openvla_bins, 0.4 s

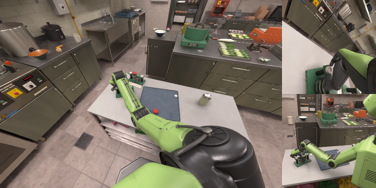R -198 -50 787, 16 47 87, -81 -44 39, 18, tips 17 24 106, 17 70 108, 6 44 74, -10 40 66. Head -28 49. Camera 633, 0 -66 -75

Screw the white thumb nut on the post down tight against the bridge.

128 127 128 160 117 86 25 128 132 128 129 122 128 128 128 128 128 128 128 128 128
